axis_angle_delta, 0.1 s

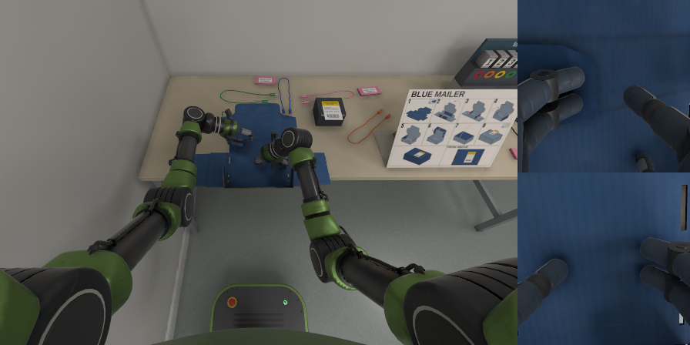R 605 -51 821, 25 -3 -97, 1 -100 3, 55, tips 0 -37 145, 12 36 146, -12 36 146. L 712 57 846, 23 -48 -85, -12 -88 46, 30, tips 0 24 145, 12 -23 146, -12 -23 146. Base. Head 0 58. Camera 98 0 1577, 53 0 -85, 0 -100 0

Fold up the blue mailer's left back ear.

right position: 0.0 0.0 -1.6; rotation: -0.54 0.80 -0.24 0.5; gripper: 6.9; thumb: 0.0 -1.2 0.1; index: 0.0 0.0 0.0; middle: 0.0 0.4 0.1
left position: 0.2 -0.2 -0.1; rotation: 0.43 0.90 0.00 1.2; gripper: 3.0; thumb: 0.0 0.0 0.0; index: 0.0 -0.1 0.0; middle: 0.0 0.1 0.0
base: 0.0 0.0 0.0
